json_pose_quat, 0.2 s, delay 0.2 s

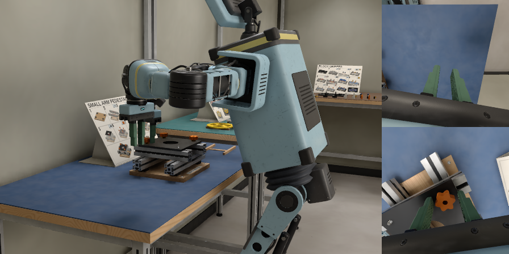R 468 63 140, 1 0 -100, 97 -26 1, 46. L 302 414 212, 0 0 -100, 23 97 0, 22. Base. Camera -474 1698 525, 41 -89 -17, -91 -42 1
{"right": {"position": [0.468, 0.063, 0.140], "rotation": [0.003, 0.794, 0.608, 0.001], "gripper": 0.046}, "left": {"position": [0.302, 0.414, 0.212], "rotation": [0.001, -0.117, -0.993, 0.000], "gripper": 0.022}, "base": [0.000, 0.000, 0.000]}

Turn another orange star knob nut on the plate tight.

{"right": {"position": [0.468, 0.063, 0.141], "rotation": [0.002, 0.436, 0.900, 0.003]}}
